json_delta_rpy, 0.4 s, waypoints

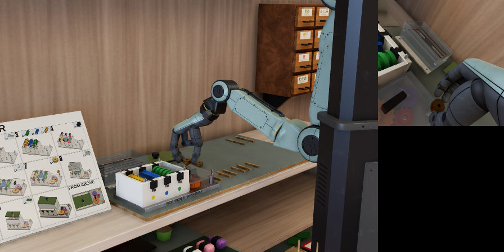R 435 335 80, 0 0 -100, 64 77 0, 30, tips 19 31 149, 31 81 150, 8 80 150, -14 48 77. Base. Camera -1117 628 579, 95 -18 -24, -19 -98 1

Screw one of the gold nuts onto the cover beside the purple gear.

{"arm": {"position": {"x": 5.6, "y": 29.5, "z": 0.0}, "grip": 0.18, "thumb": {"thumb_x": -0.1, "thumb_y": 1.1, "thumb_z": -0.6}, "index": {"index_x": -0.1, "index_y": 0.0, "index_z": 0.0}, "middle": {"middle_x": 0.0, "middle_y": -0.2, "middle_z": -0.1}, "ring": {"ring_x": 0.0, "ring_y": 0.0, "ring_z": 1.5}}, "base": {"forward": -0.7, "left": -0.1, "turn_left": 0.0}}
